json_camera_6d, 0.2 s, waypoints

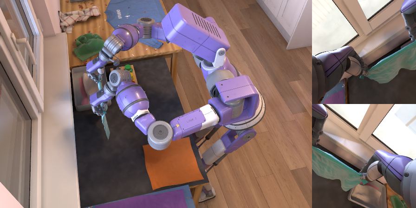R -287 -115 1527, 0 62 78, -98 16 -13, 0, tips 13 38 125, 21 47 125, 4 48 125, -13 47 122. L -249 23 1418, 1 62 78, 98 -17 13, 0, tips 14 -38 126, 21 -49 125, 4 -47 125, -13 -47 122. Base. Camera 1392, -1 -63 -78
{"right": {"position": [-0.287, -0.115, 1.527], "rotation": [0.208, 0.765, -0.609, -0.978, 0.162, -0.130], "gripper": 0.000, "thumb": [0.013, 0.038, 0.125], "index": [0.021, 0.047, 0.125], "middle": [0.004, 0.048, 0.125], "ring": [-0.013, 0.047, 0.122]}, "left": {"position": [-0.249, 0.023, 1.418], "rotation": [-0.213, -0.763, 0.611, 0.977, -0.170, 0.128], "gripper": 0.000, "thumb": [0.014, -0.038, 0.126], "index": [0.021, -0.049, 0.125], "middle": [0.004, -0.047, 0.125], "ring": [-0.013, -0.047, 0.122]}, "base": [0.000, 0.000, 0.000]}

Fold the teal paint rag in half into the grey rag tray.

{"right": {"position": [-0.287, -0.116, 1.528], "rotation": [0.208, 0.765, -0.609, -0.978, 0.163, -0.130], "gripper": 0.000, "thumb": [0.021, 0.083, 0.098], "index": [0.017, 0.023, 0.110], "middle": [0.006, 0.034, 0.118], "ring": [-0.013, 0.047, 0.122]}, "left": {"position": [-0.249, 0.023, 1.418], "rotation": [-0.212, -0.763, 0.611, 0.977, -0.169, 0.128], "gripper": 0.000, "thumb": [0.022, -0.086, 0.097], "index": [0.018, -0.023, 0.110], "middle": [0.006, -0.033, 0.117], "ring": [-0.013, -0.048, 0.122]}, "base": [0.000, 0.000, 0.000]}
